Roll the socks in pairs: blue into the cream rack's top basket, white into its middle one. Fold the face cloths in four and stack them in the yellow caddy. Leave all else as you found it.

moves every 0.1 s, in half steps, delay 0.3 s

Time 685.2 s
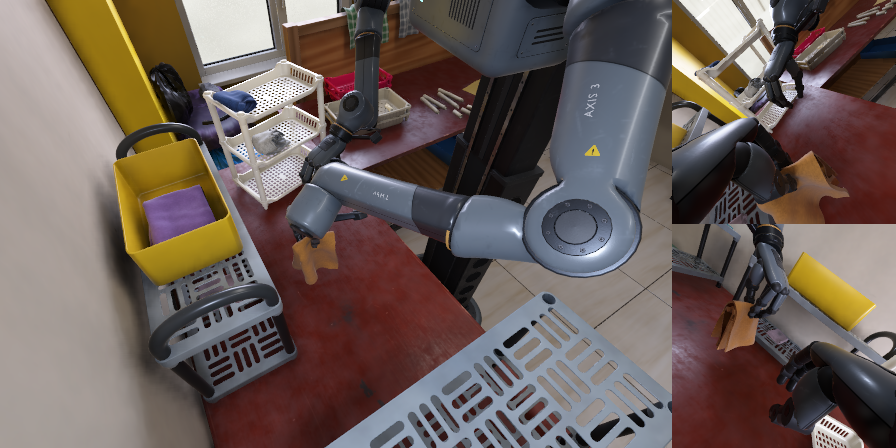C549 R488652415487598483425479438028t517524623i526569625m506569624r485569621e525568516 L484647368499600502535502406005t516470624i524449625m506448625r487452621e563568304

hold
hold
hold
L499482498499498498500
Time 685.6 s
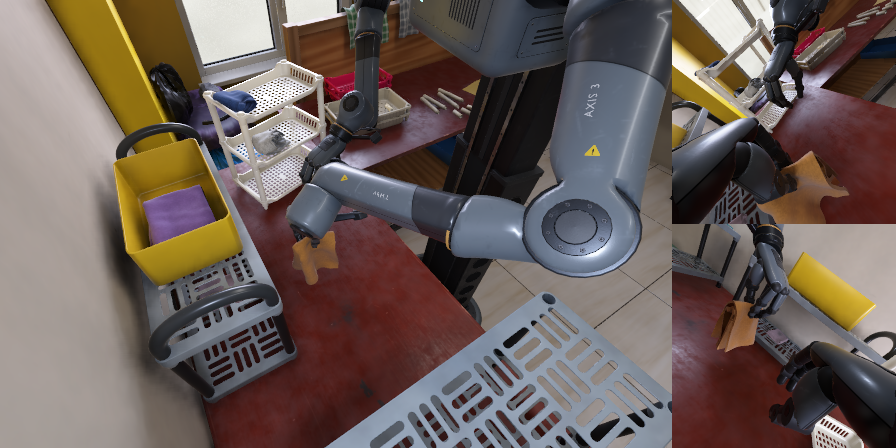C549 R488652415487598483425479438028t517524623i526569625m506569624r485569621e525568516 L484647368499600502535502406005t516470624i524449625m506448625r487452621e563568304

L499464498
L497442499497498499500
L496430497
L492422497497498499500
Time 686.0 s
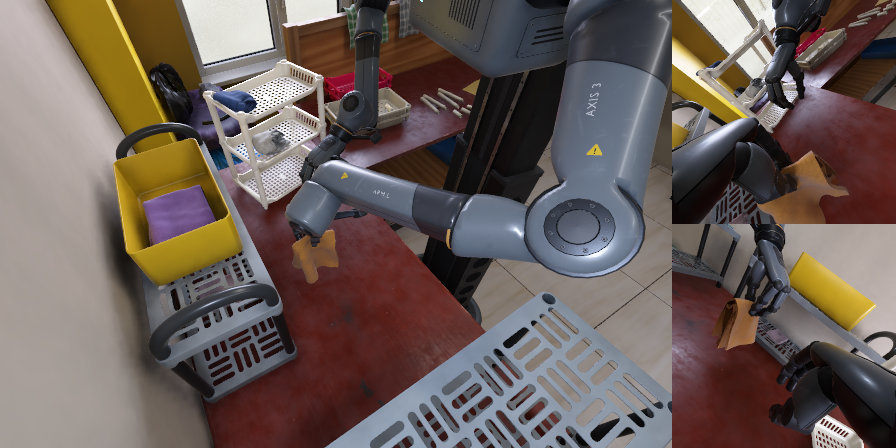C549 R488652415487598483425479438028t517524623i526569625m506569624r485569621e525568516 L484645368499600502536502407005t516470624i524449625m506448625r487452621e563568304

L492422497496498497500
L489422496496498497500
L488424495497498499500
L488424493497496499500i499513495
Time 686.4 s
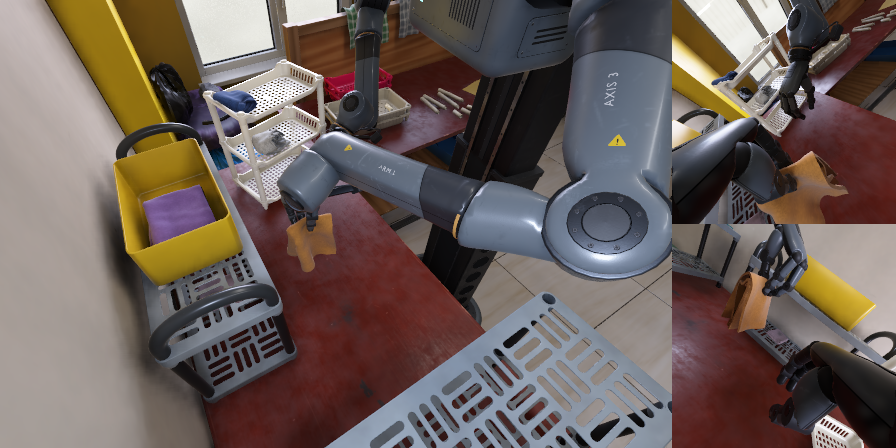C549 R488652415487598483425479438028t517524623i526569625m506569624r485569621e525568516 L483627367500600499537499407005t516470624i524449625m506448625r487452621e563561299

L486424494496496497500
L483422493495498498500
L483424493495498498500m500507497
L482426491496498497500t503475492
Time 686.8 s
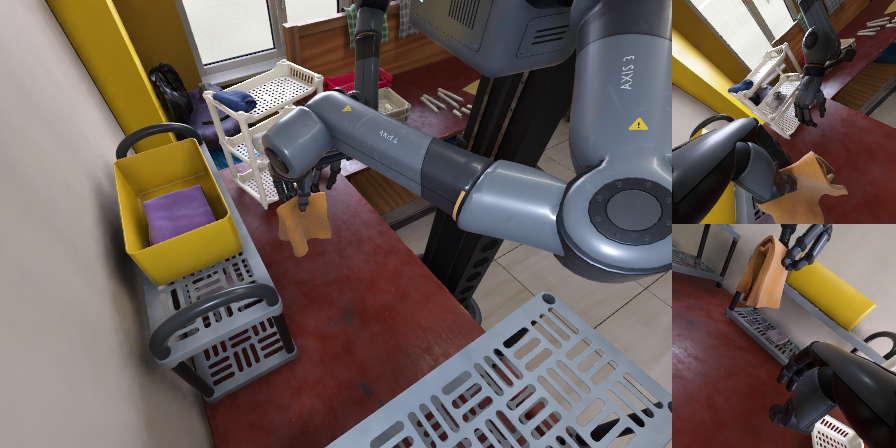C549 R488652415487598483425479438028t517524623i526569625m506569624r485569621e525568516 L481613366501600497539497408005t516470624i524449625m506448625r487452621e562557296

L479424490496498497500
L479424488497498499500i499513495m500508497
L477426489496496500500
L474428488495496498500
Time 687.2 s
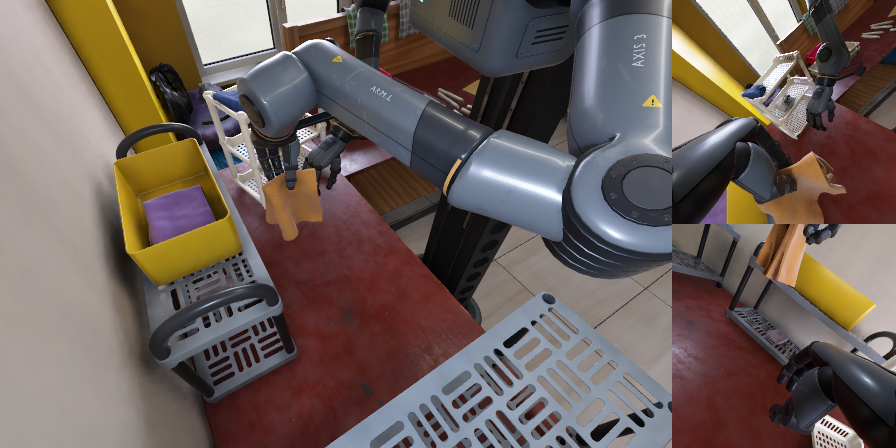C549 R488652415487598483425479438028t517524623i526569625m506569624r485569621e525568516 L477596364502600494541494409005t515470624i524449625m506448625r487452621e557550294

L469430486495498498500
L463434483496498500500
L455440482496498500500
L445458478493498499500
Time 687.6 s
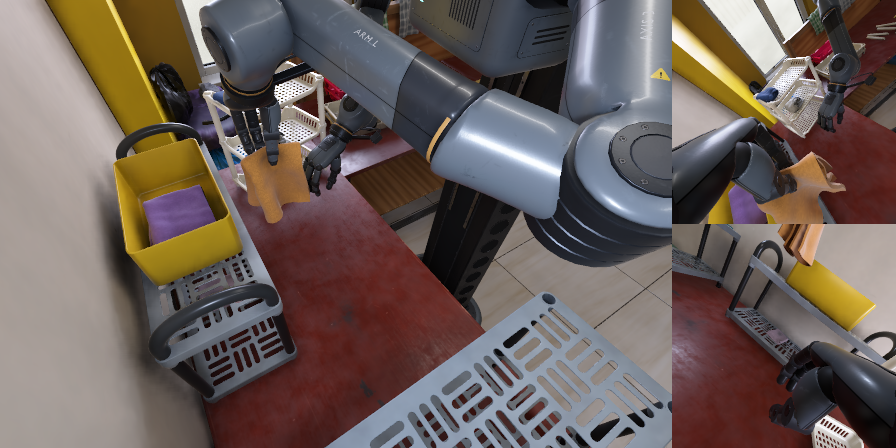C549 R488652415487598483425479438028t517524623i526569625m506569624r485569621e525568516 L471579361503599490543490410005t515471625i524450625m506448625r487452621e550542293

L435478476493496499500e450478520
L428492475493496499500e452480521
L428500475493498499500t504474492
L428502475
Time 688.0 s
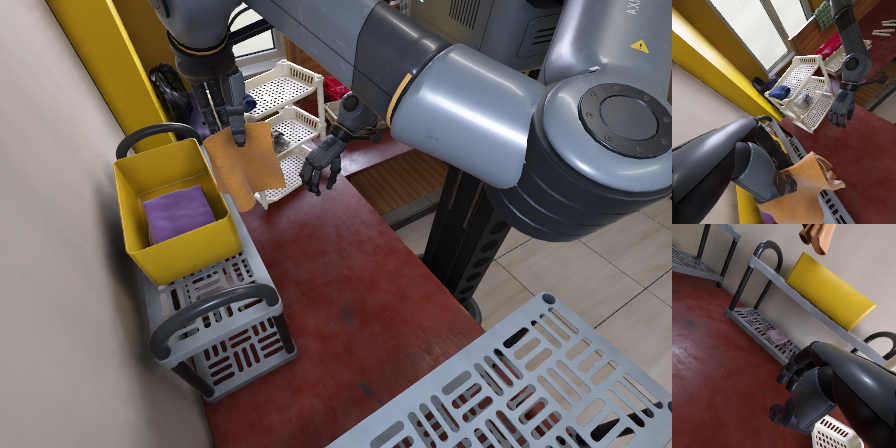C549 R488652415487598483425479438028t517524623i526569625m506569624r485569621e525568516 L461570357504599487544486411005t515471625i524450625m506449625r487452621e543538295

L426502476496498500500
L428504475494498501500i499513495
L430506476494500501500
L444506481496500502500
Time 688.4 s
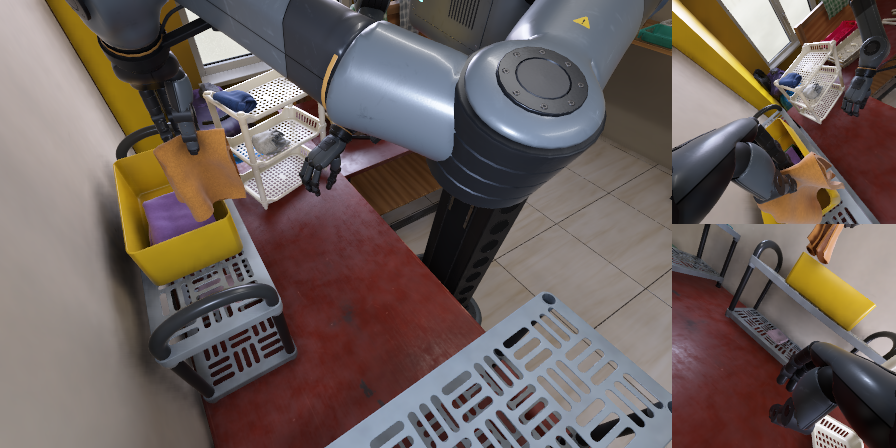C549 R488652415487598483425479438028t517524623i526569625m506569624r485569621e525568516 L445569351505598483546483413005t515471625i524450625m506449625r487452621e532535301

L460504486
L479502493
L494500496498500501500
hold
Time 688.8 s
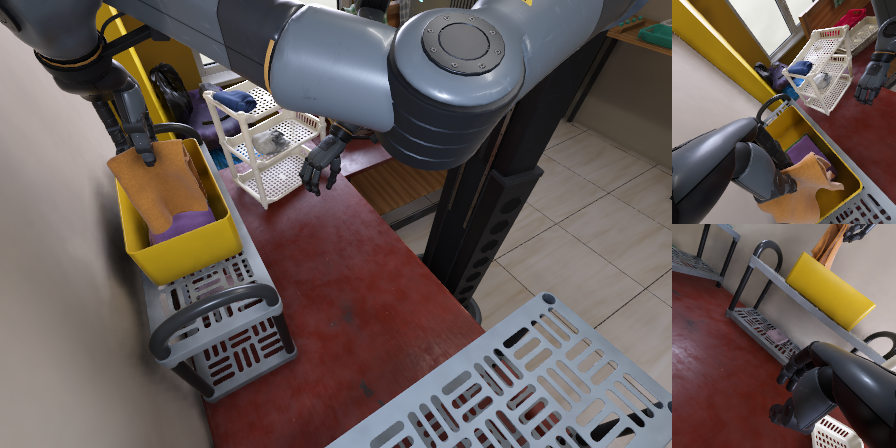C549 R488652415487598483425479438028t517524623i526569625m506569624r485569621e525568516 L431570346506598480546480414005t515471625i524450625m506449625r487452621e521532310

hold
hold
hold
hold
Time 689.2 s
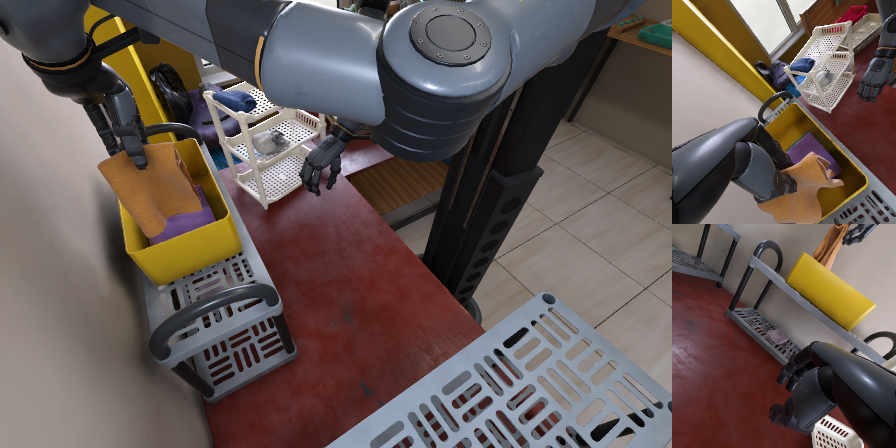C549 R488652415487598483425479438028t517524623i526569625m506569624r485569621e525568516 L430570346506598479546479414005t515471625i524450625m506449625r487452621e520532311

hold
hold
hold
hold
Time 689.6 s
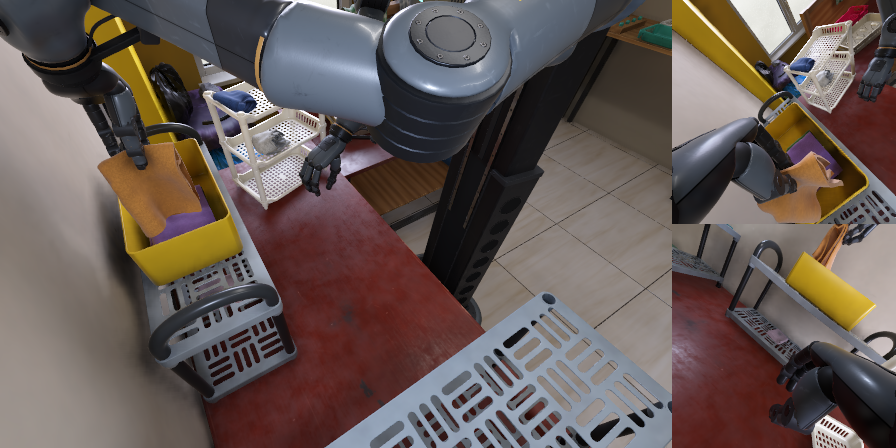C549 R488652415487598483425479438028t517524623i526569625m506569624r485569621e525568516 L430571346505598479546479414005t515471625i524450625m506449625r487452621e520532311

hold
L499506503497500499500
L498516505
L498526505495500498500
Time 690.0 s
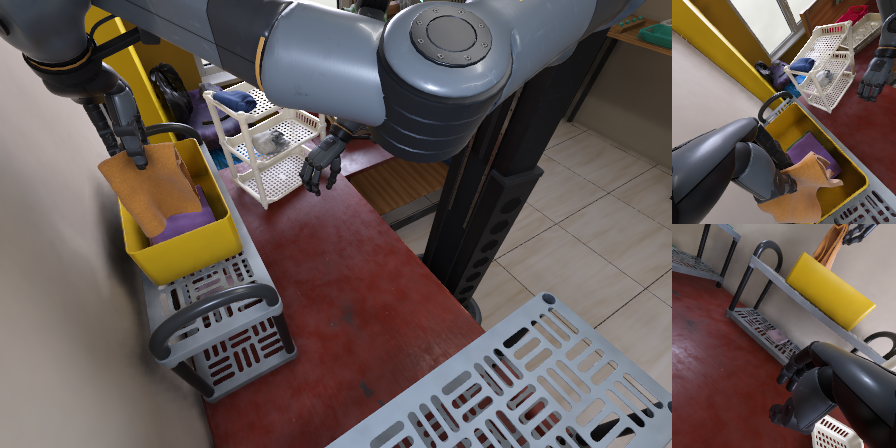C549 R488652415487598483425479438028t517524623i526569625m506569624r485569621e525568516 L430571346505598479546479414005t515471625i524450625m506449625r487452621e520532311

L499532503494500496500
L504532494494500496500
L508530485495500498500
L511528481495500498500
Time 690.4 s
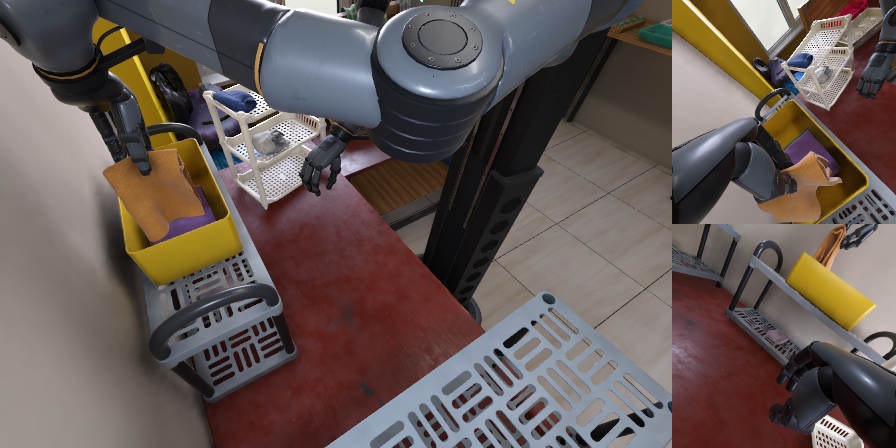C549 R488652415487598483425479438028t517524623i526569625m506569624r485569621e525568516 L429576346507597476546476415005t515471625i524450625m506449625r487452621e519533312

L513528480
L509530482497500499500
L505532488497500499500
L499532503
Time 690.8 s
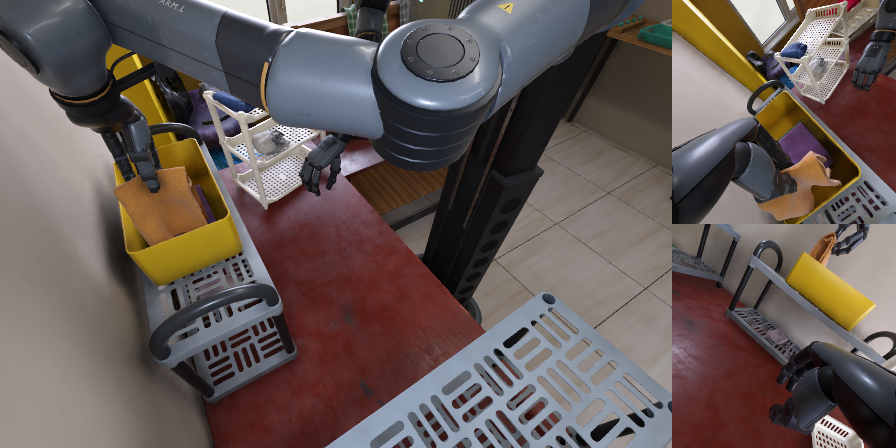C549 R488652415487598483425479438028t517524623i526569625m506569624r485569621e525568516 L431581343509596473546472415005t515471625i524450625m506449625r487452621e520535312

L494530514
R500500500 L487520524
L486512529
L485508532
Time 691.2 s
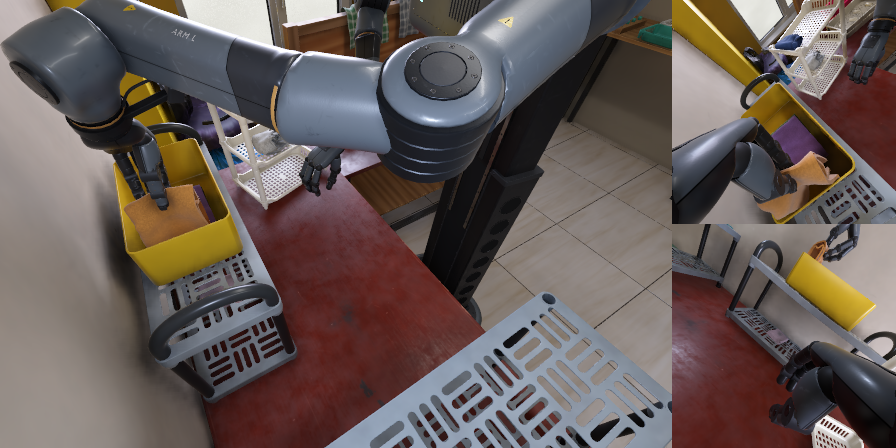C549 R488652415487598483425479438028t517524623i526569625m506569624r485569621e525568516 L432588342509596472545471416005t515471625i524450625m506449625r487452621e521538311

L485508532
L484510530
L485514528
L489514523
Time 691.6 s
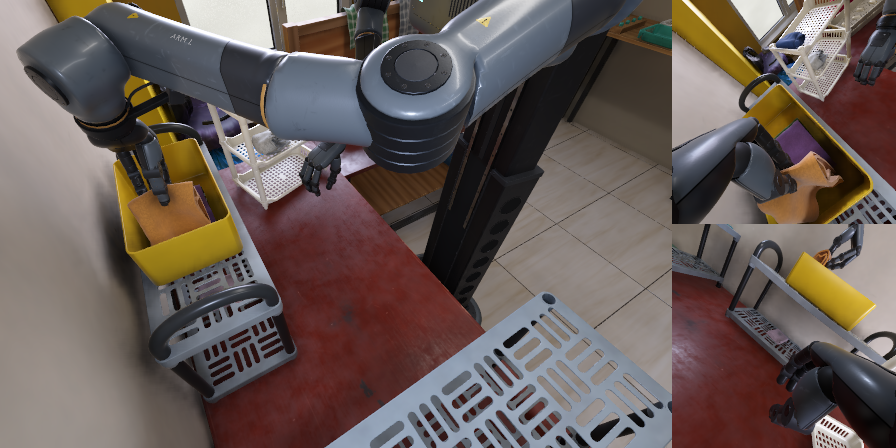C549 R488652415487598483425479438028t517524623i526569625m506569624r485569621e525568516 L428591348509596472545471416005t515471625i524450625m506449625r487452621e518539316

L492510515
L497504508
L499502503e498496501
Le499492498
